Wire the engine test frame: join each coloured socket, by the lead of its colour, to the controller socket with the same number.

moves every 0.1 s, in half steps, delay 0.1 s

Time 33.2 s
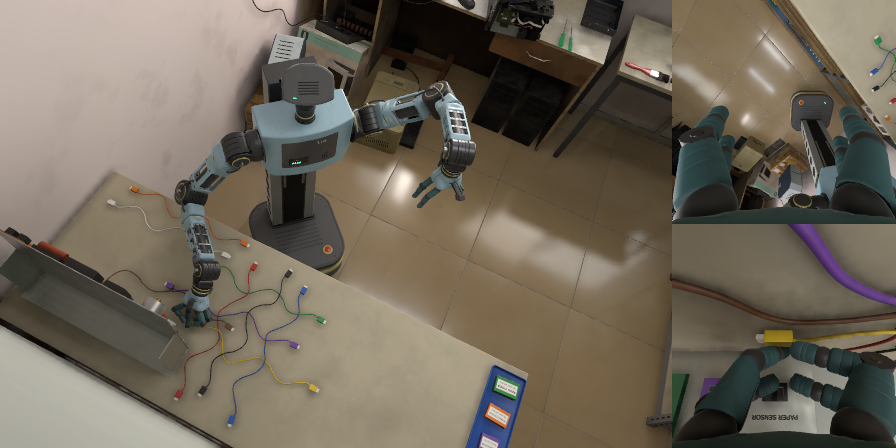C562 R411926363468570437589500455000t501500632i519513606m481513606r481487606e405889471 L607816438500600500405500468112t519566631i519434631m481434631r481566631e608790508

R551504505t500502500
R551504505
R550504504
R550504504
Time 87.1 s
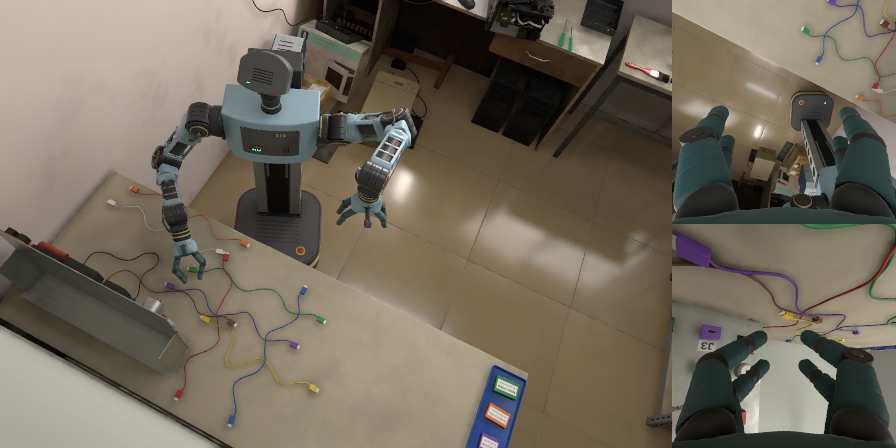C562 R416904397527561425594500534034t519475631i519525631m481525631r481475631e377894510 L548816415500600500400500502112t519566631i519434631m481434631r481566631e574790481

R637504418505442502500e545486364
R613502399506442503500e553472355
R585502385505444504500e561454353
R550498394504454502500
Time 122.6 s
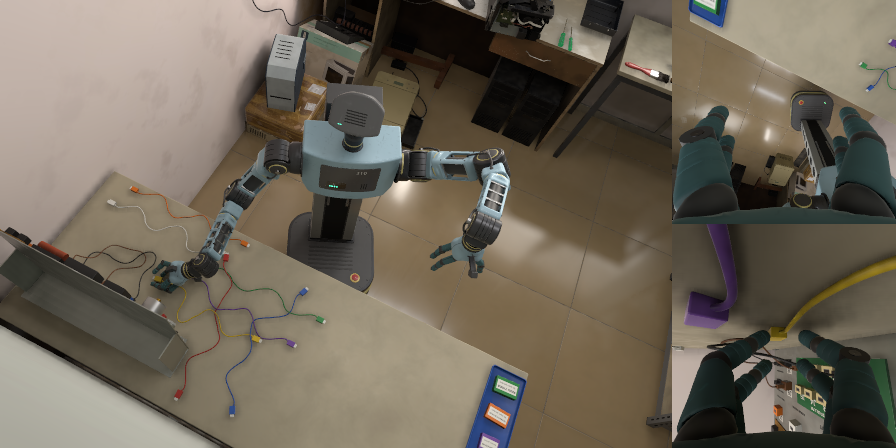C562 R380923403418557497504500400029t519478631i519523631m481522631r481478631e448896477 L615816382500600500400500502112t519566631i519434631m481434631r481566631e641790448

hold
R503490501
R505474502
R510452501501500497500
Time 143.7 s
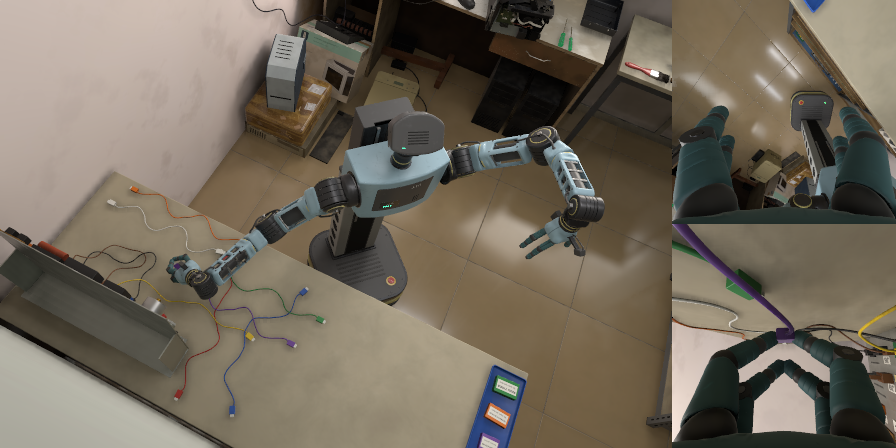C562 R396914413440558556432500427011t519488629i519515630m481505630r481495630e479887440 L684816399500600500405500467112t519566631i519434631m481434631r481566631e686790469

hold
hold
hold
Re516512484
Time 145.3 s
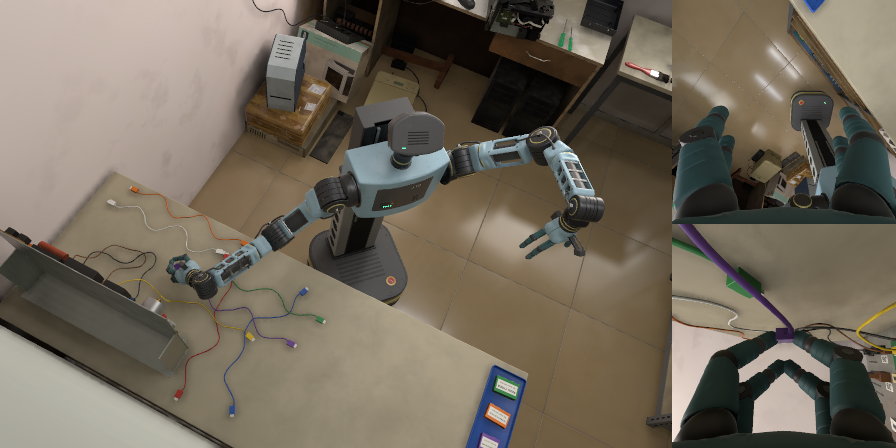C562 R396913413439557554433500425012t518487630i519515630m481505630r481495630e484890435 L684816399500600500405500467112t519566631i519434631m481434631r481566631e686790469

R521470484501448502500
R525464479502438503500
R526460476502434503500t500520490i500467479m500470478r500530478
R522460474502432503500t500524487i500462474m500466473r500534472
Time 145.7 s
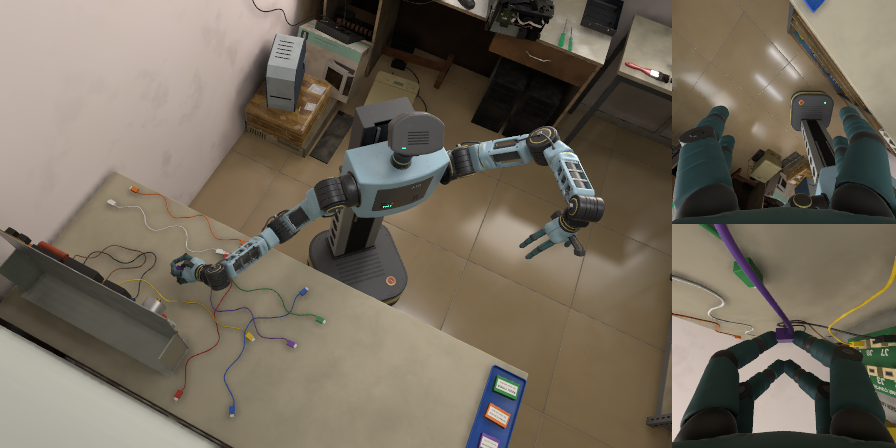C562 R399908409425557534459500409012t518487630i519515630m481505630r481495630e489895444 L684816399500600500405500467112t519566631i519434631m481434631r481566631e686790469

R516464468501432502500t500527484i500458468m500462467r500538466
R507472464501432502500t501530480i500455462m500459460r500541460
R497482458499430503500t501533477i500453456m500457454r500543454
R487490457499430503500t500534476i500452453m500456451r500544451
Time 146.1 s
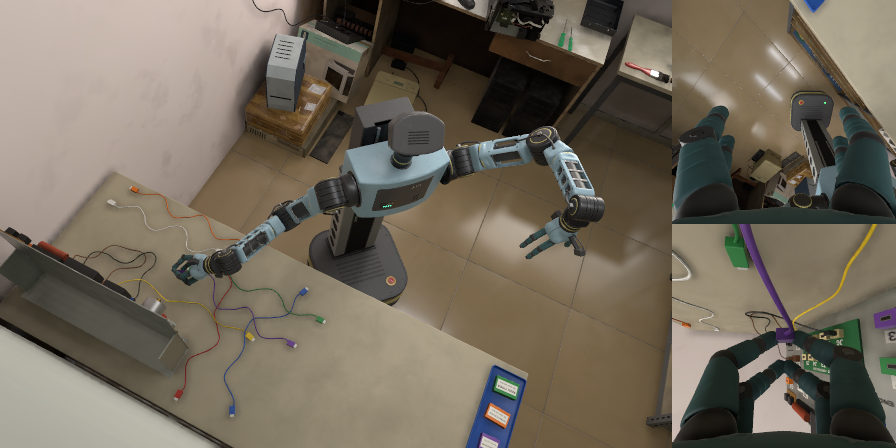C562 R401903402417555503497500400011t519488629i519515630m481505630r481496630e492896457 L684816399500600500405500467112t519566631i519434631m481434631r481566631e686790469

R481498454498430504500i500451452
R476500454497430502500
R474502455497430502500
R473502456497430502500
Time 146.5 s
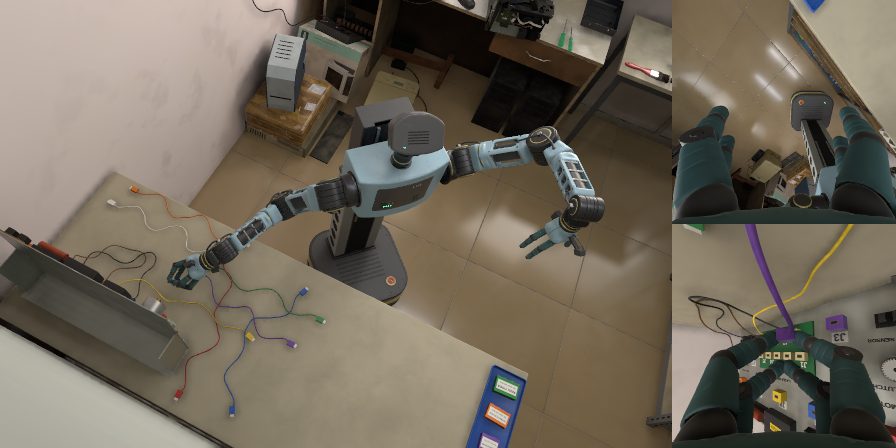C562 R399902393422554469537500407011t518488629i519515630m481504629r481496630e490893466 L684816399500600500405500467112t519566631i519434631m481434631r481566631e686790469

R475502456497430502500
R474502457497430502500e440426527
R472504458497430502500e442436503
R470510455497434502500e443452472
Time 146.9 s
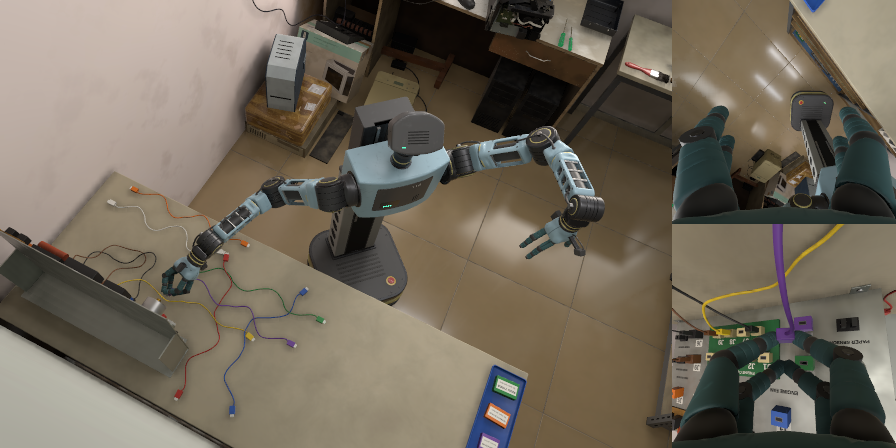C562 R395903384441553439571500430010t518488629i519515630m481504629r481496630e481882473 L684816399500600500405500467112t519566631i519434631m481434631r481566631e686790469

R469518453497438502500e450470443
R473534456497452502500e462490429
R478548462497468502500
R483556470
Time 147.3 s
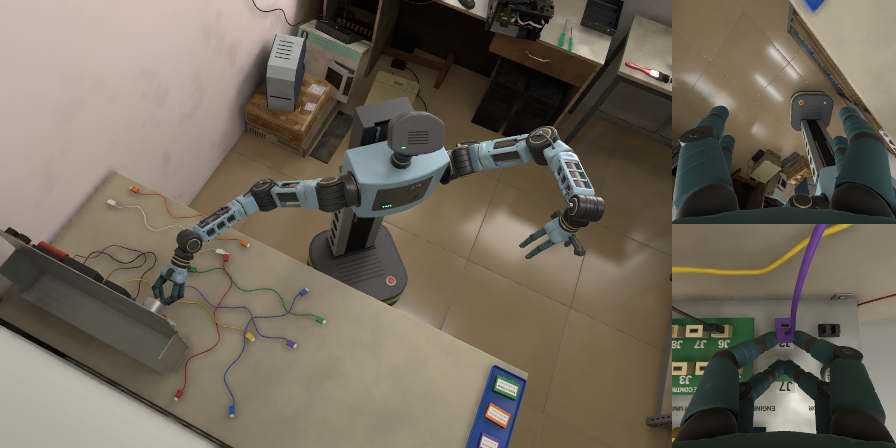C562 R391907376464551422591500458010t518488629i519515630m481504629r481496630e473876466 L684816399500600500405500467112t519566631i519434631m481434631r481566631e686790469

R488552479
R494534490
R498516497
Rt500531479i500453455m500458455r500543454
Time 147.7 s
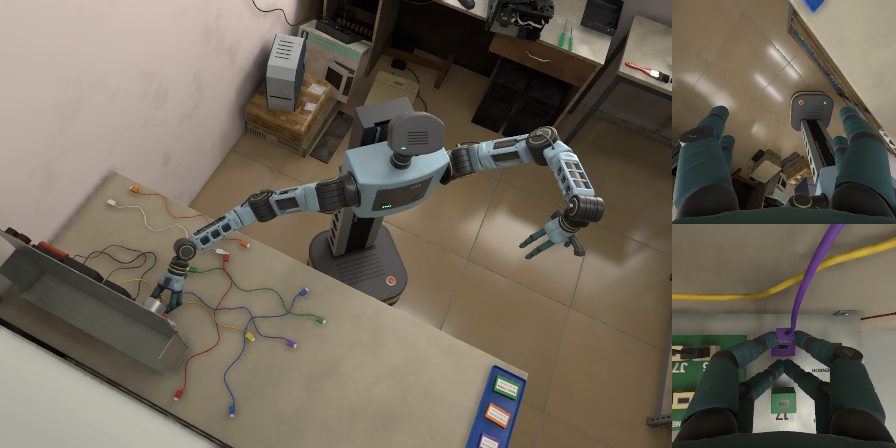C562 R389915372467551420592500461010t518488629i519515630m481504629r481496630e472878457 L684816399500600500405500467112t519566631i519434631m481434631r481566631e686790469

Rt500527484i500456463m500461464r500539463
Rt501522489i500461472m500466473r500534472
Rt501517493i500468480m500473481r500528480
R499492498t500515494i500471483m500476484r500525484
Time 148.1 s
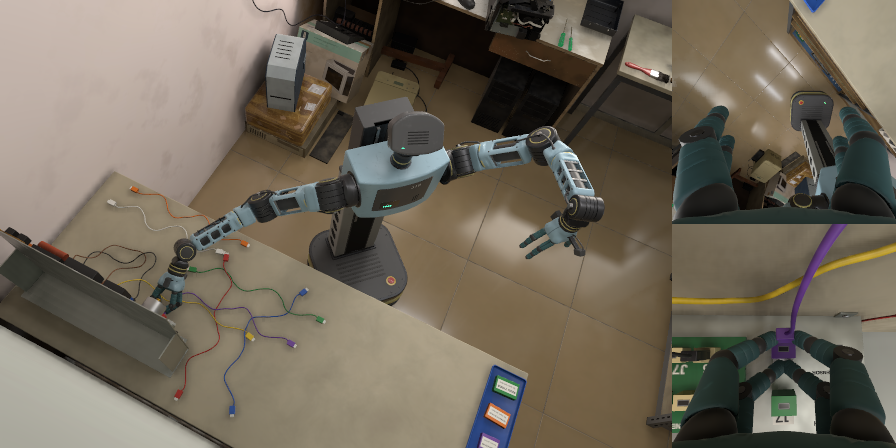C562 R389916372467551421592500461011t519488630i519515630m481505630r481495630e472878456 L684816399500600500405500467112t519566631i519434631m481434631r481566631e686790469

R496482493498500497500
R493478488
R493480483498500497500
R493486483
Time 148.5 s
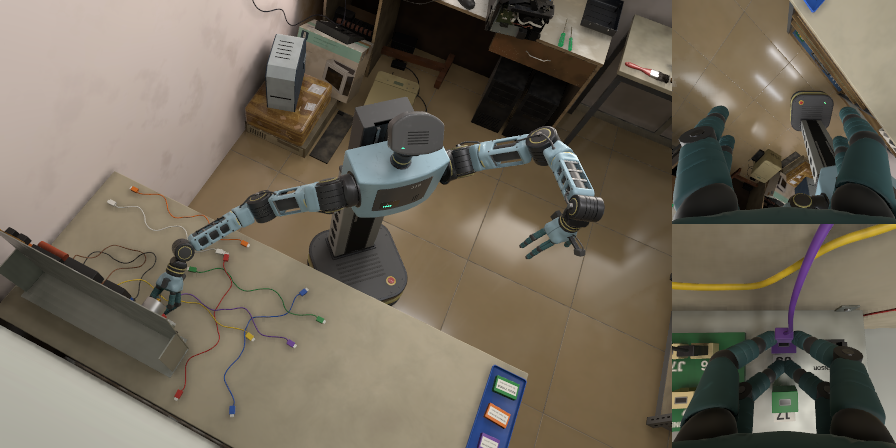C562 R388914371467551420592498461012t518487630i519514630m481505630r481495630e471877455 L684816399500600500405500467112t519566631i519434631m481434631r481566631e686790469

R494492485499500498500
R494496490
hold
R498498497
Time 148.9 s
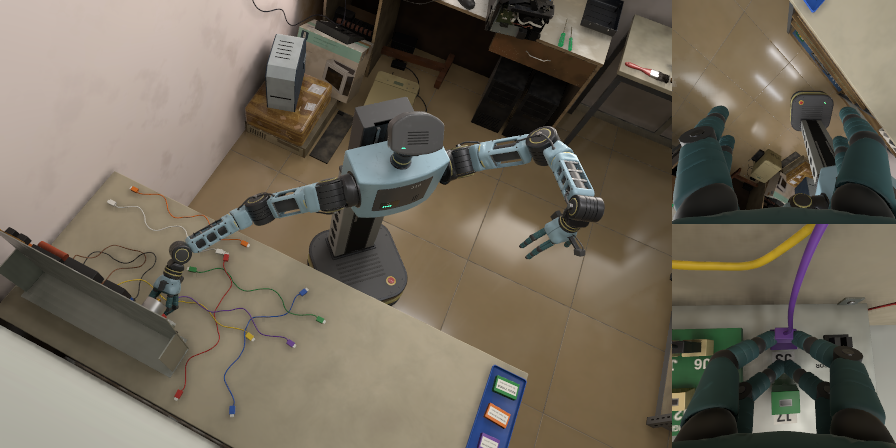C562 R387913368468551420592497461012t518486630i519514630m481505630r481495630e470876452 L684816399500600500405500467112t519566631i519434631m481434631r481566631e686790469

R498498497t500521490i500467479m500470479r500530478
Rt500525487i500463474m500466473r500534472
R498498497t500528483i500459468m500462467r500538466
Rt500531480i500456462m500459460r500541460
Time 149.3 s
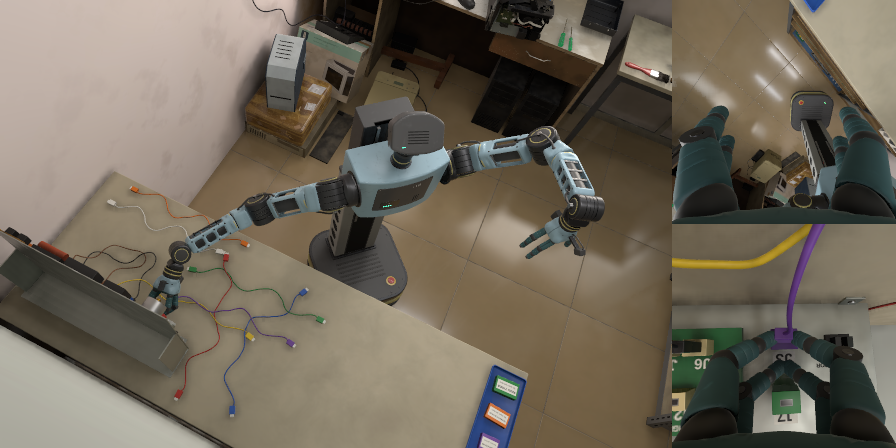C562 R387913368468551420592497461011t518487630i519514629m481505630r481495630e469875451 L684816399500600500405500467112t519566631i519434631m481434631r481566631e686790469

Rt500534477i500454456m500457454r500543454
Rt500535476i500453453m500456451r500544451
hold
R500500496
R497500490498500501500
R494502485497498502500
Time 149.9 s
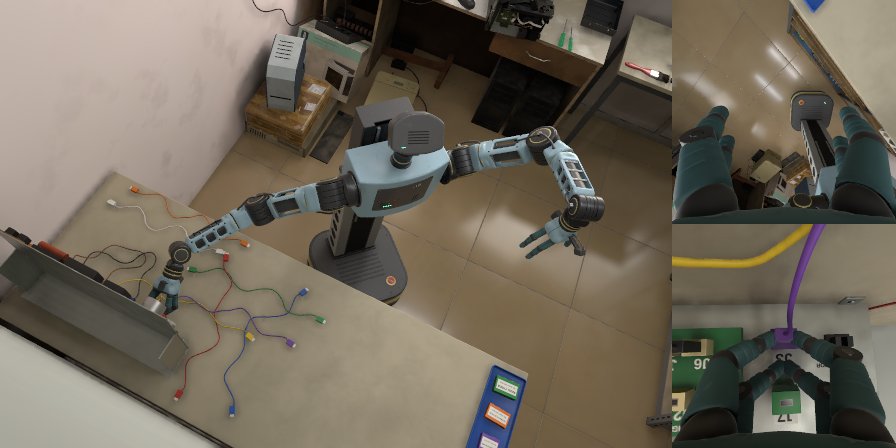C562 R387913368468551420592497461010t518487630i519514629m481504629r481496630e469875451 L684816399500600500405500467112t519566631i519434631m481434631r481566631e686790469

R491502480
R489504476495498503500
R489504476t500536474i500453457
hold
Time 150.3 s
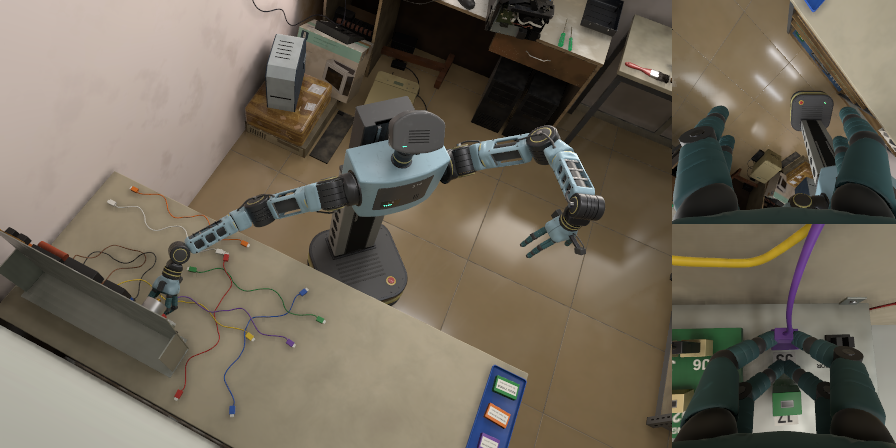C562 R386913368469550420593497462010t518487630i519514629m481504629r481496630e469875449 L685816400500600500405500468112t519566631i519434631m481434631r481566631e686790469

hold
hold
R496502484498500501500
R500500491498502501500
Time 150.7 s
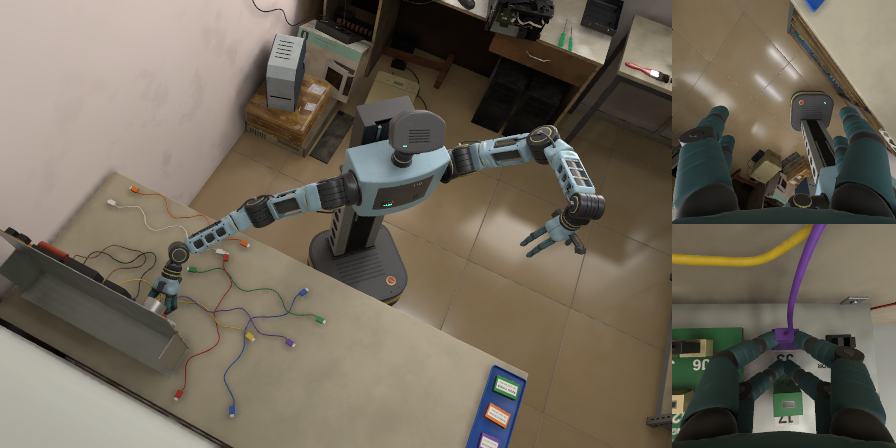C562 R386913368469550419593497463010t518488629i519515629m481504629r481496630e469875448 L685816400500600499405499468112t519566631i519434631m481434631r481566631e686790469

R503500498
R507498505500502500500
R510496506
R511496503500502500500
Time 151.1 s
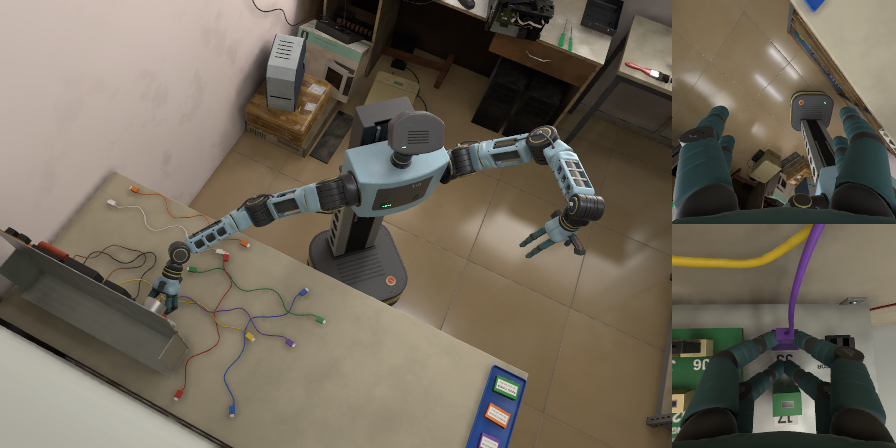C562 R386913368468551420593498462010t518488629i519515629m481504629r481496630e469875450 L684816399500600500405500467112t519566631i519434631m481434631r481566631e686790469

R507496501t500534475i500452455
R502496496
R500498496t500530480i500455463m500459460r500541459
Rt500526485i500459471m500464469r500537468
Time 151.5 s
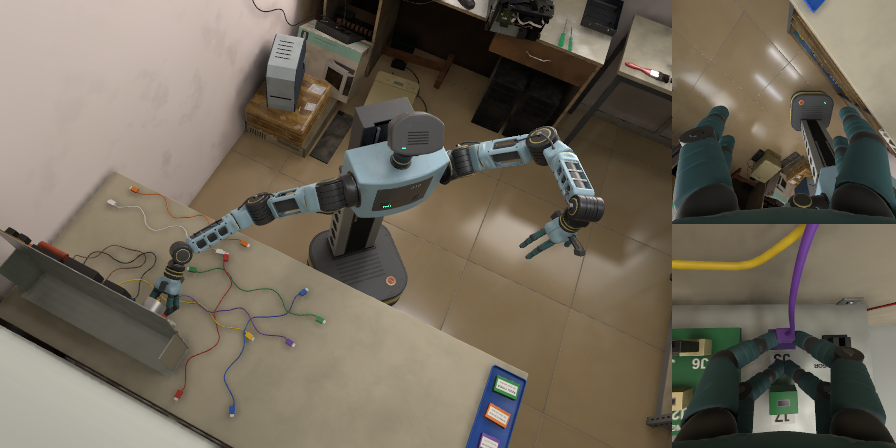C562 R387913368468551420592498461010t518489629i519515630m481504629r481496630e470876452 L684816399500600500405500467112t519566631i519434631m481434631r481566631e686790469

R498498497t500521489i500465479m500469477r500531476
R498498497t500523487i500462475m500467473r500534472
Rt500527484i500458469m500463467r500538466
R498498497t500530481i500455463m500460461r500541460
Rt500532478i500452457m500457455r500543454
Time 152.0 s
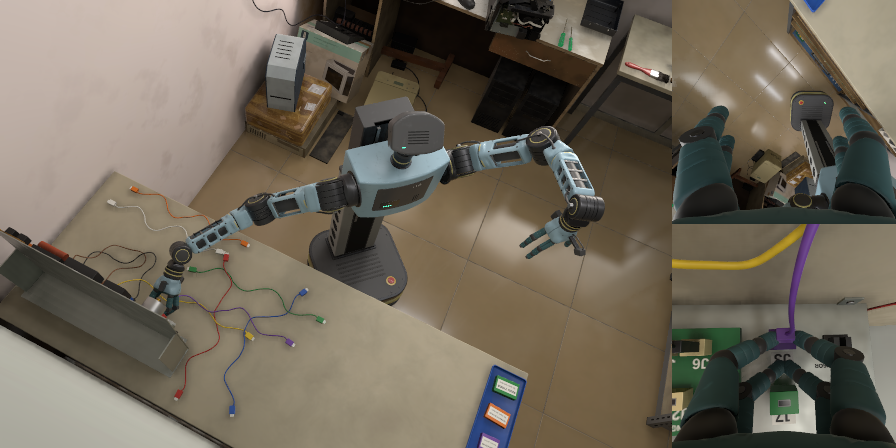C562 R387913368468551420592498461011t518489629i519515630m481505629r481496630e470876452 L684816399500600500405500467112t519566631i519434631m481434631r481566631e686790469

Rt500534476i500451454m500456452r500544451
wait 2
R502498503
R505498509
R502500508
R498502505t501530481i500454462m500459460r500541459
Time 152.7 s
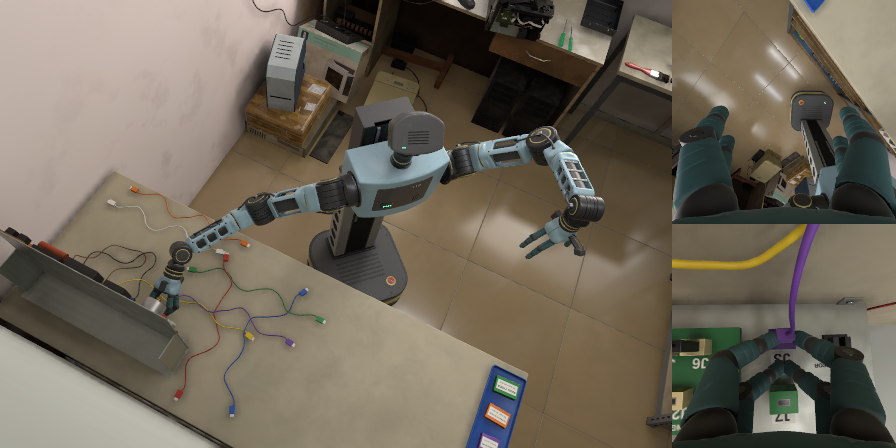C562 R387913368468551420592498461011t518489629i519515630m481504629r481496630e470876452 L684816399500600500405500467112t519566631i519434631m481434631r481566631e686790469

R496500500t501525485i500459470m500464469r500537468
R496500498t500520489i500465478m500469477r500531476
R498498497t500515493i500472485m500476484r500524484
R498498497t499517492i500469482m500473481r500527481
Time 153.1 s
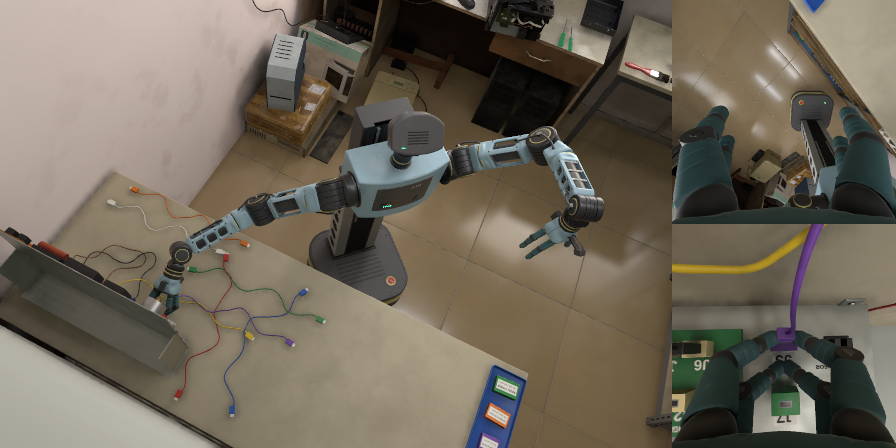C562 R387913368468551420592498461011t519488629i519516630m481505630r481495630e470876451 L684816399500600500405500467112t519566631i519434631m481434631r481566631e686790469

R498498497t500521489i500464477m500468476r500532475
Rt500525486i500460472m500464470r500536469
R498500497t500528483i500456466m500461464r500539463
Rt500531480i500453460m500458458r500542457
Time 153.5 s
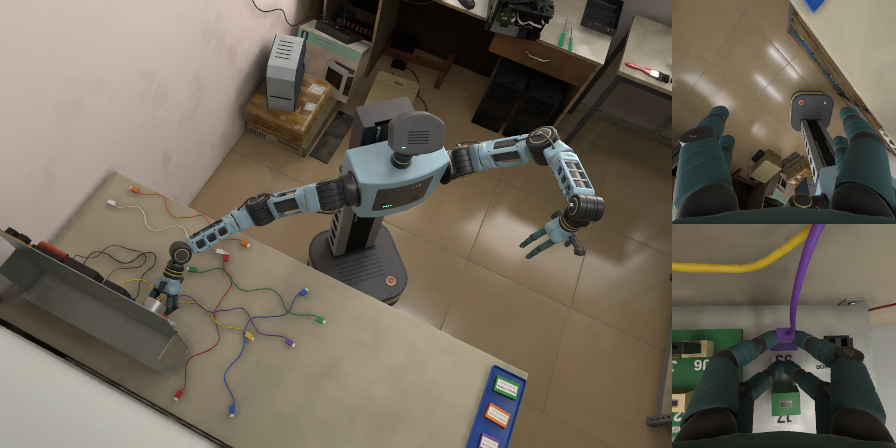C562 R387913368468551420592498461011t519488629i519515630m481505629r481495630e470876451 L684816399500600500405500467112t519566631i519434631m481434631r481566631e686790469

Rt499534476i500451453m500456451r500544451
R498498497
hold
Rt500533477
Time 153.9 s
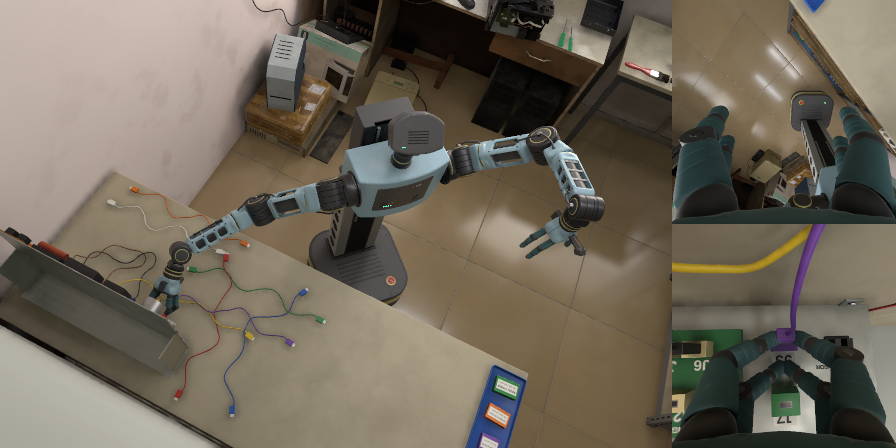C562 R387913368468551420592498461010t518489629i519515630m481504629r481496630e469876451 L684816399500600500405500467112t519566631i519434631m481434631r481566631e686790469

R500498500
R504498507
R502496508
R499494507t500532479i500452457m500458456r500543455
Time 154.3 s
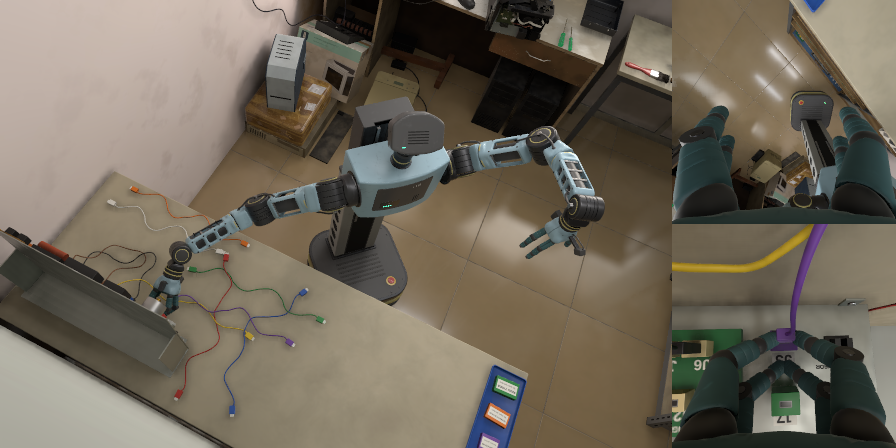C562 R387913368468551420592498461011t518489629i519515630m481504629r481496630e470876451 L684816399500600500405500467112t519566631i519434631m481434631r481566631e686790469

R497494502t500527484i500456465m500461464r500539464
R497496499t501522488i500462473m500466473r500534472
R498496497t501517492i500468481m500473481r500528480
R498498497t500515494i500471484m500476484r500525484
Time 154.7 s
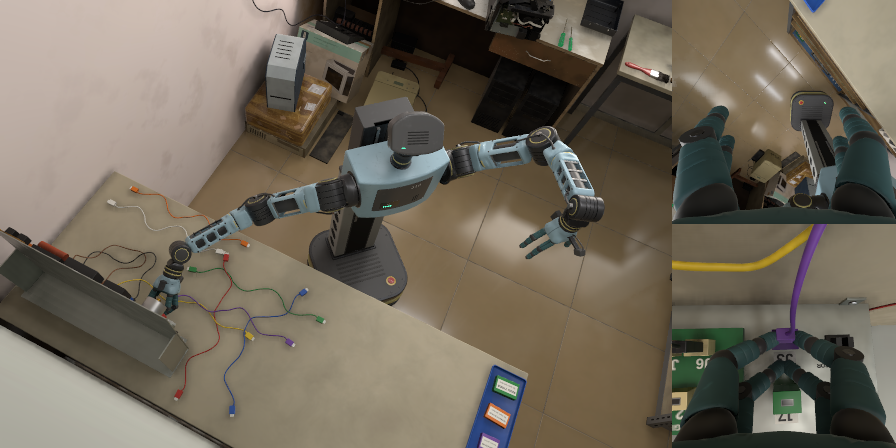C562 R387913368468551420592498461011t518488629i519515630m481505629r481495630e470876451 L684816399500600500405500467112t519566631i519434631m481434631r481566631e686790469

R498498497t500517493i500469482m500473482r500527481
Rt500522489i500464477m500468476r500532475
Rt500526485i500460471m500464470r500536469
R499500498t499529482i500456465m500461464r500539463
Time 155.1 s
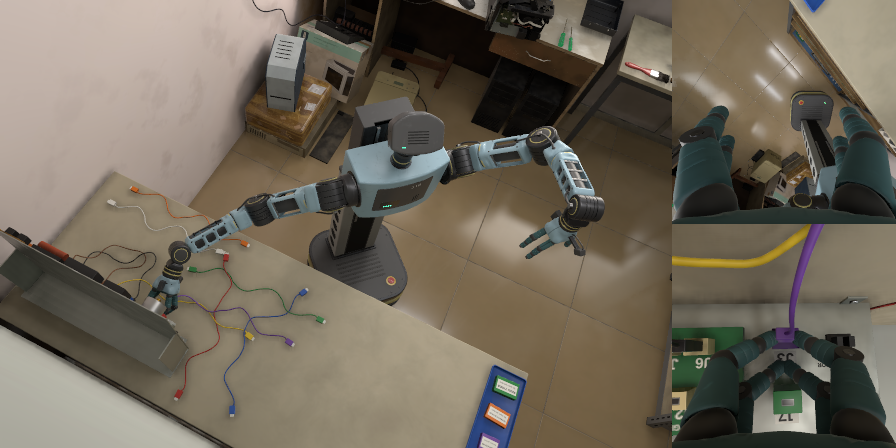C562 R386912368468551420592498461012t519488629i519515630m481505630r481495630e469876451 L684816399500600500405500467112t519566631i519434631m481434631r481566631e686790469

Rt499531479i500453459m500458458r500542457
Rt500534476i500451453m500456451r500544451
hold
Rt500533477
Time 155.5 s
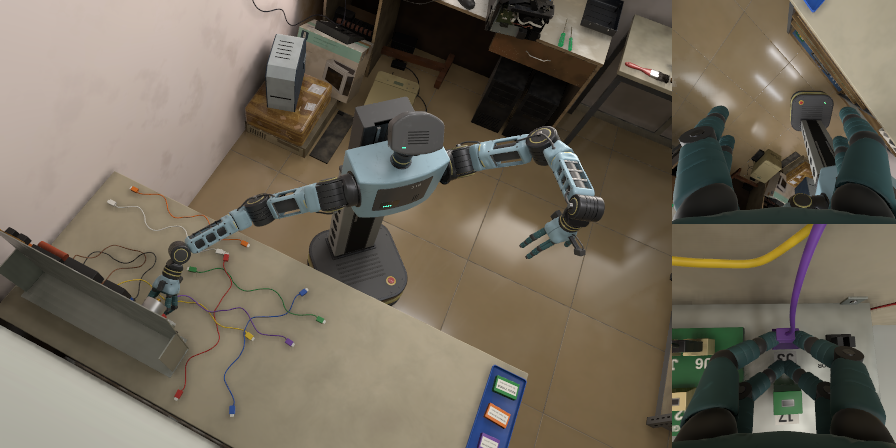C562 R386913368468551420592498461011t518489629i519515630m481504629r481496630e469875451 L684816399500600500405500467112t519566631i519434631m481434631r481566631e686790469

R498500497
R496500493498498501500
R495502487
R492502482496498500500
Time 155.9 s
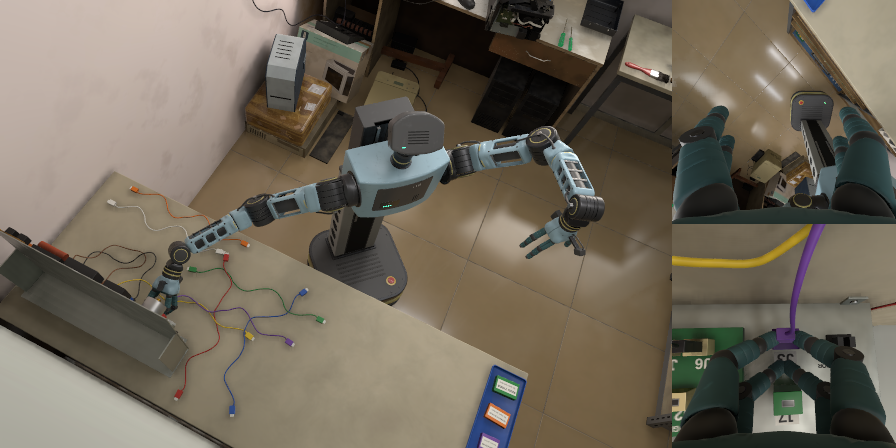C562 R386913368468551420592498462011t518489629i519515630m481504629r481496630e469875450 L684816399500600500405500467112t519566631i519434631m481434631r481566631e686790469

R489504476497498502500
Rt500533476i500451455
R490504483497500502500
hold
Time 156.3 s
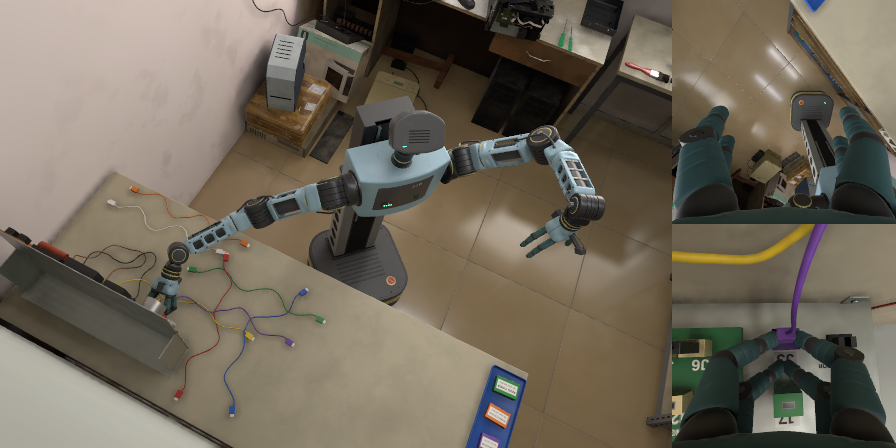C562 R386913367469550419593497463010t519489628i519516630m481504629r481496630e469875447 L685816400500600500405500468112t519566631i519434631m481434631r481566631e686790469

hold
hold
R491504480498496501500
R491504475497492502500
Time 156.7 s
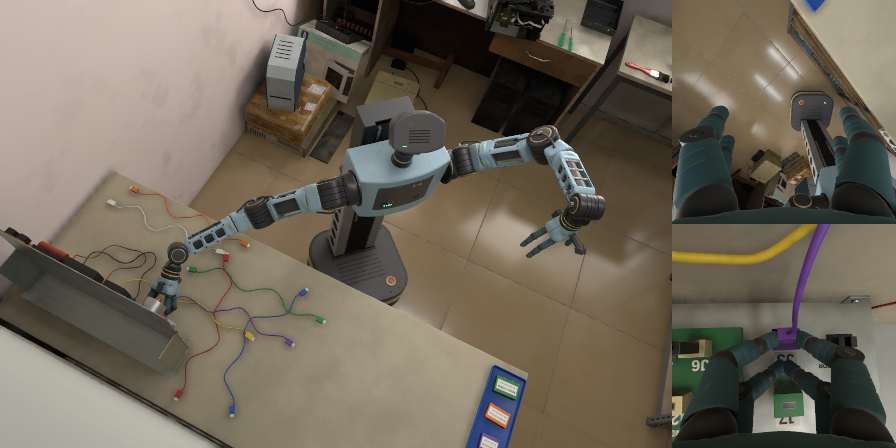C562 R386913367469550419593497463010t519490628i519516630m481504629r481496630e469875447 L685816400500600500405499467112t519566631i519434631m481434631r481566631e686790469

hold
R492502477
hold
hold
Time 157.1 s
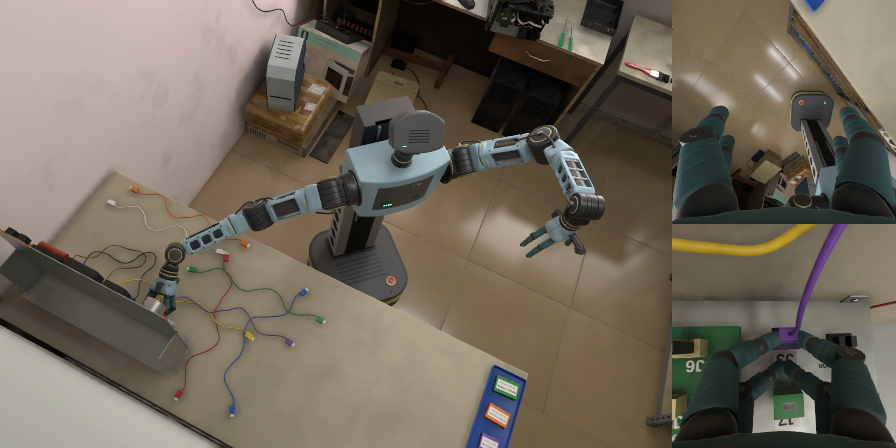C562 R385913366472549418594497467010t519491627i519517630m481504629r481496630e468873444 L685816400500600500405500467112t519566631i519434631m481434631r481566631e686790469

hold
hold
R499504489501506502500t500527483i500453463m500460461r500541460
R504500495503512501500t500512494i500476489m500479487r500521487
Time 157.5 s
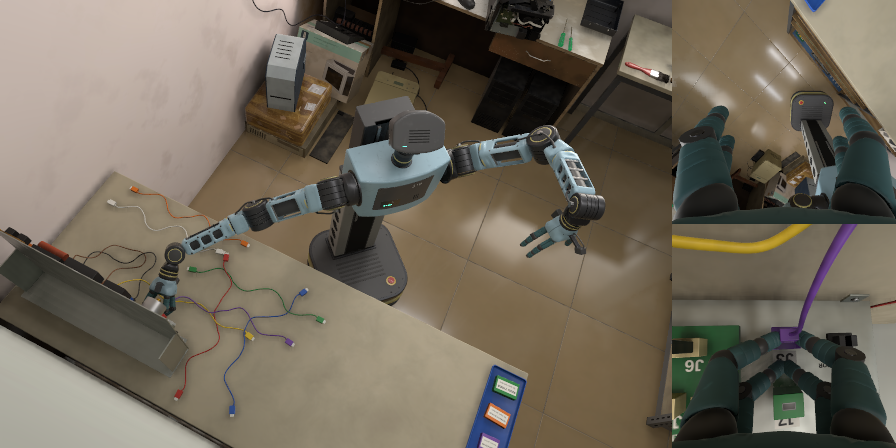C562 R385913366472550418594497466010t519491627i519517630m481504629r481496630e468873444 L685816400500600500405500467112t519566631i519434631m481434631r481566631e686790469

R508500498t500499500i500501500m500501500r500499500
R509498500t500498500i500503500m500503500r500497500
R507498501t500498500i500504500m500503500r500497500
Re500498509
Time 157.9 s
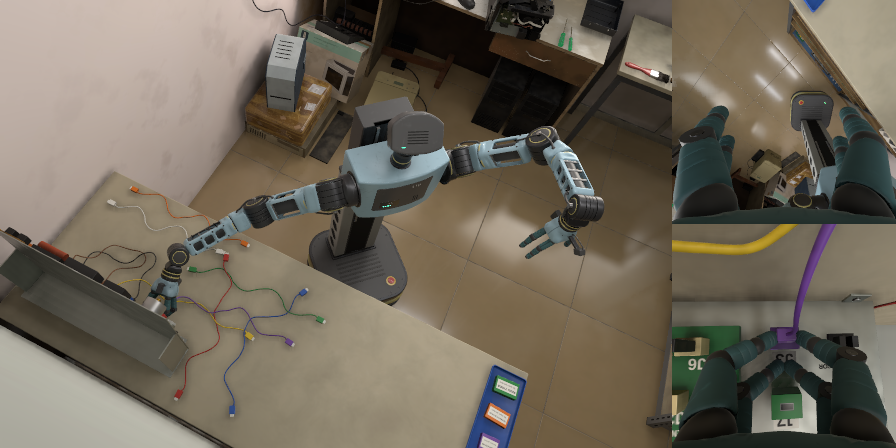C562 R386913366468551420592498462016t519487628i519519630m481507630r481493630e469875448 L684816399500600500405500467112t519566631i519434631m481434631r481566631e686790469

R505498502i500499500
R505498504t500502499i500497500
R513496518500502500500
R522492538503504501500t500498500i500502500m500508500r500492500
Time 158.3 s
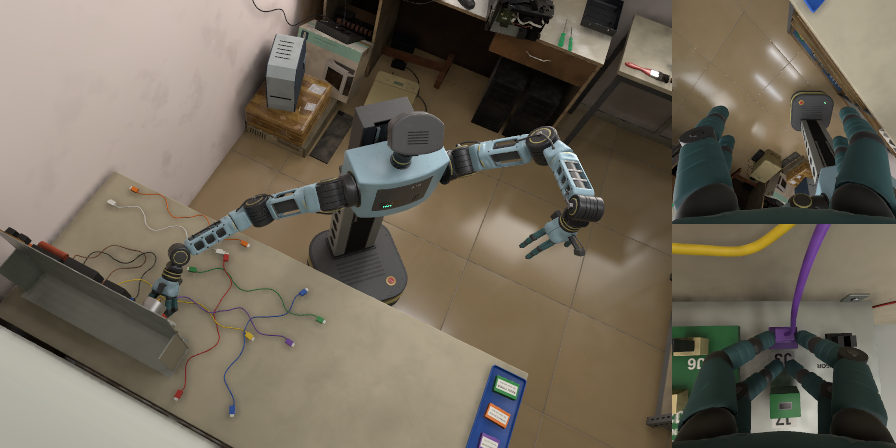C562 R386912366468550420592498462018t519485628i519519630m481508630r481492630e469875450 L684816399500600500405500467112t519566631i519434631m481434631r481566631e686790469

R532484560505520502500t499493502m500512501r500487501
R541478573504536500500t499491503i500503501m500512501e536508613
R544474574505552497500t499494503i500502501r500492501e548518601
R541472569502560496500t500499501r500496500e557536569
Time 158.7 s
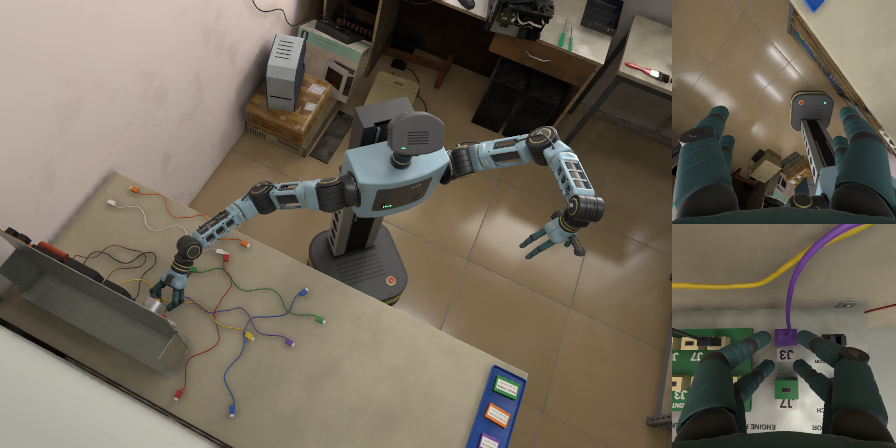C562 R391911376458553427586500450028t518477630i519521631m481519631r481480631e472876463 L684816399500600500405500467112t519566631i519434631m481434631r481566631e686790469

R534470564504566495500i500501500m500502500e561552534
R531472563504570495500
R530472566504572495500
R531474567503572494500
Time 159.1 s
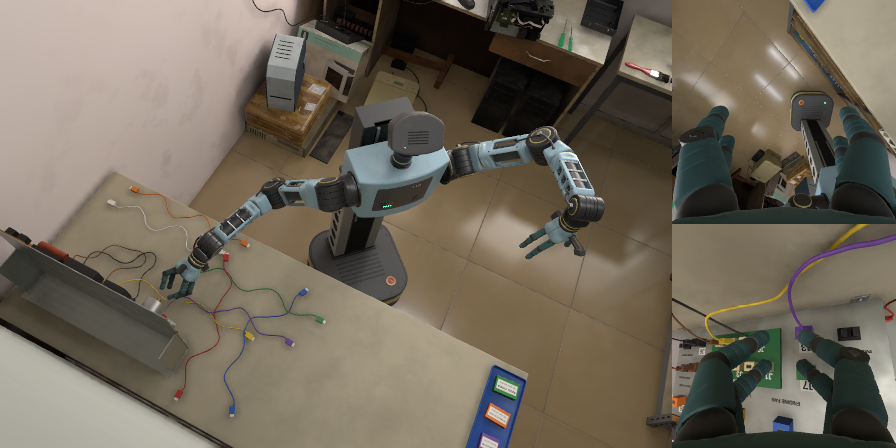C562 R397906387436557449562499422029t518478631i519522631m481522631r481478631e482883472 L684816399500600500405500467112t519566631i519434631m481434631r481566631e686790469

R531478567505572493500
R532486569504572491500
R536496567504572491500
R539504565502572492500
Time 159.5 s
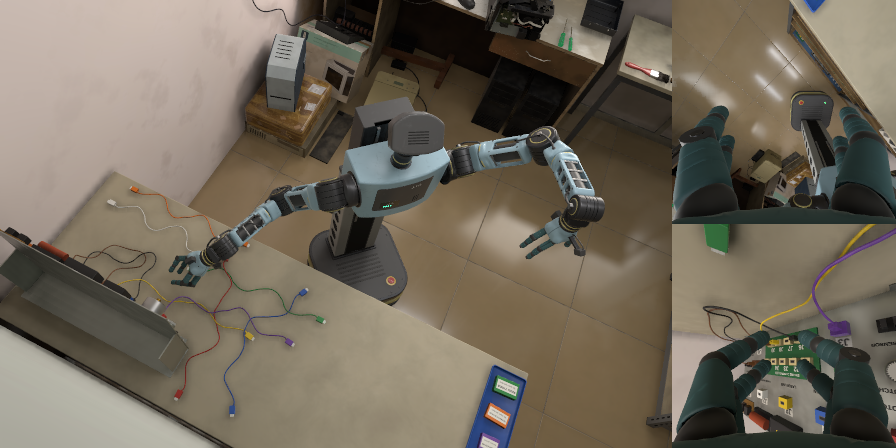C562 R402903400423560479526500403029t519478631i519523631m481522631r481478631e489890469 L684816399500600500405500467112t519566631i519434631m481434631r481566631e686790469

R543510560501570490500
R543514556500566491500
R537514546500556491500
R527512535501542493500
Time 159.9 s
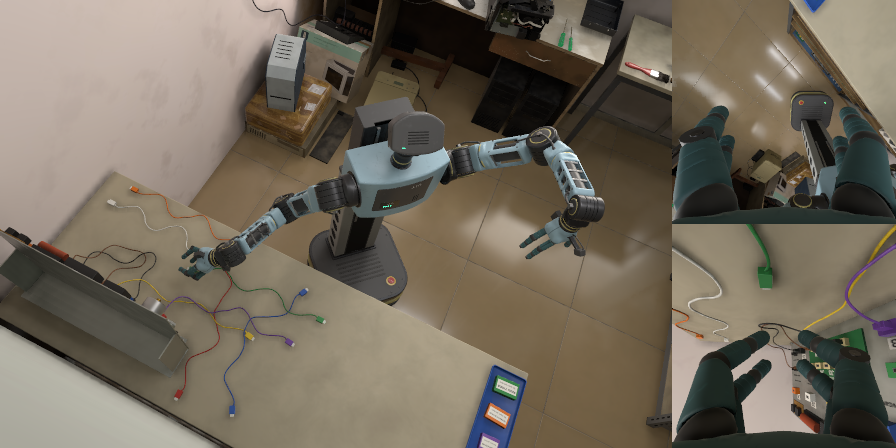C562 R408904410424564509487499401029t519478631i519523631m481522631r481477631e492895464 L684816399500600500405500467112t519566631i519434631m481434631r481566631e686790469

R515508522502526495500
hold
R503502505
hold
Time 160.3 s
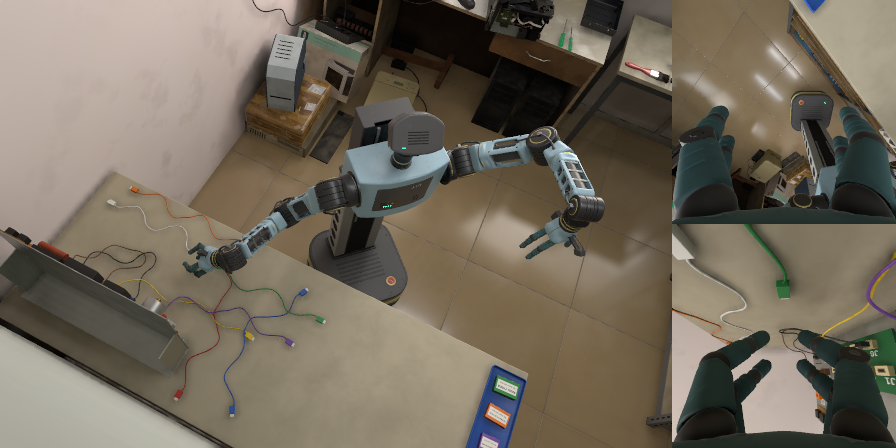C562 R411905414427566521472500404029t519478631i519523631m481522631r481477631e493896461 L684816399500600500405500467112t519566631i519434631m481434631r481566631e686790469

hold
hold
R497514502500496504500
R493532504501494506500
R490556506502490512500
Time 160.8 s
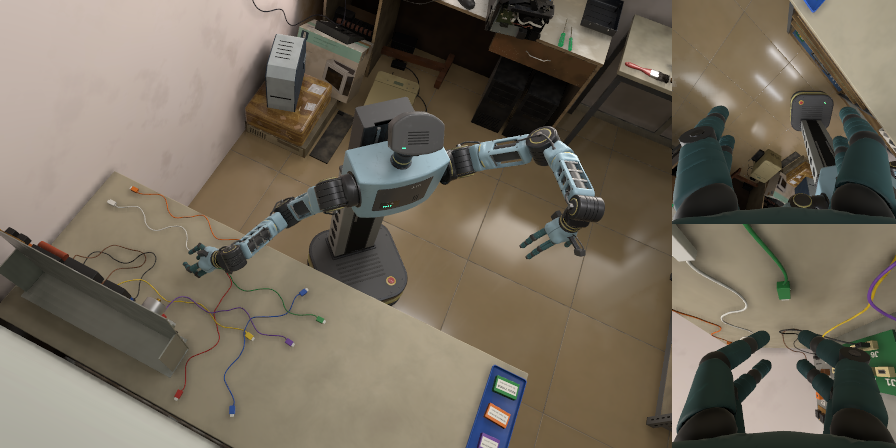C562 R411907414427565521473500404029t519478631i519523631m481522631r481478631e493896461 L684816399500600500405500467112t519566631i519434631m481434631r481566631e686790469

R488570507503488514500
R486574508503488514500
R486568508t500504500i500495500m500496500r500505500
R488554507501494506500
